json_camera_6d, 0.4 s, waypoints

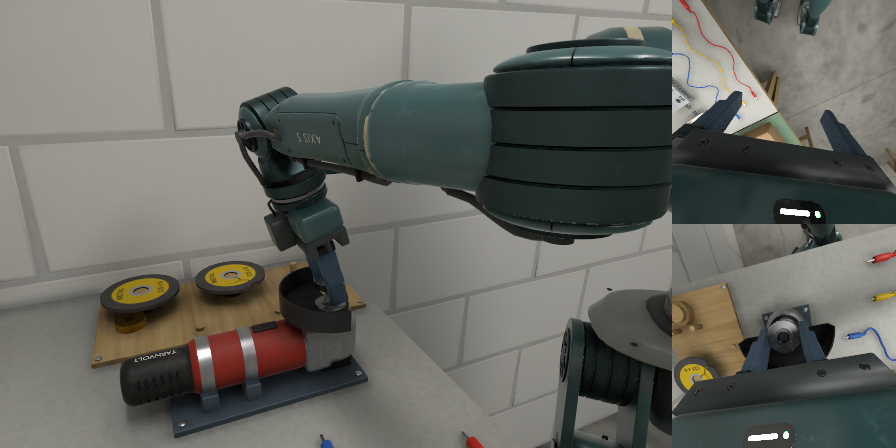R -8 76 542, 26 86 44, 40 31 -86, 39. L 427 -20 133, 0 94 34, 94 11 -31, 110. Base. Camera 363, 0 -94 -34
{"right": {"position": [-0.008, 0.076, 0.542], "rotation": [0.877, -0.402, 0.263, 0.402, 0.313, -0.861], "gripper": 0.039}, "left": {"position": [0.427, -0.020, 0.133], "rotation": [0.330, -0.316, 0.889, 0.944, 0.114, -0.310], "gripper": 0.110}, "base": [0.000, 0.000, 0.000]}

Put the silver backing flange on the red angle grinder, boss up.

{"right": {"position": [-0.007, 0.084, 0.545], "rotation": [0.872, -0.416, 0.256, 0.401, 0.312, -0.861], "gripper": 0.029}, "left": {"position": [0.427, -0.020, 0.133], "rotation": [0.330, -0.316, 0.889, 0.944, 0.114, -0.310], "gripper": 0.110}, "base": [0.000, 0.000, 0.000]}
